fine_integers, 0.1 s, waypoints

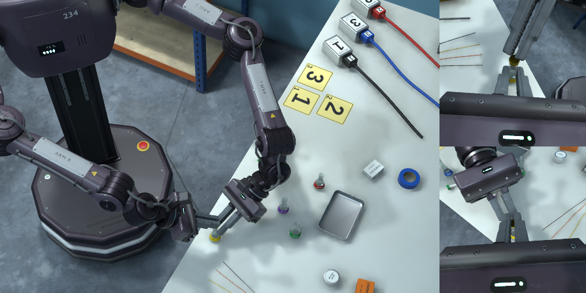R 636 210 90, 14 79 -59, 99 -17 0, 6. L 633 225 43, 21 -79 -58, -97 -26 0, 12. Camera 1343 -44 1527, -52 20 -83, 37 93 -1
63560,20967,9008,-18223,-15355,-9255,557,63314,22511,4344,18881,-14470,9803,1152

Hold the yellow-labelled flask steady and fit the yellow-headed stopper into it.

63543,20961,8972,-18206,-15300,-9280,787,63325,22482,4331,18852,-14407,9894,0
